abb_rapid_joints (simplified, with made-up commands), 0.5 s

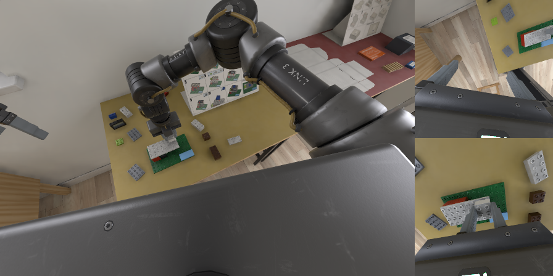R joints 95 -14 -112 88 -68 5 -1, 430 81 83, 0 0 -100, 23 -97 0, 31. L joints 148 59 -130 128 -83 29 132, 382 406 321, 0 0 -100, -33 -94 0, 110. Torso joints 750. Camera 112 -13 626, 45 -10 -89, -21 -98 0
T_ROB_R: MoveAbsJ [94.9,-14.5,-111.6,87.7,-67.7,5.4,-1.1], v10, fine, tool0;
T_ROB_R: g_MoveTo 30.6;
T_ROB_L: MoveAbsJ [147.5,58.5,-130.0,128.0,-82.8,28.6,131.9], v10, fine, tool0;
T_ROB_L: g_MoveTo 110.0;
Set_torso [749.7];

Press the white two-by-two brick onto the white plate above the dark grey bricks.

T_ROB_R: MoveAbsJ [94.0,-14.6,-112.2,87.3,-67.2,4.7,-1.4], v20, fine, tool0;
T_ROB_R: g_MoveTo 16.1;
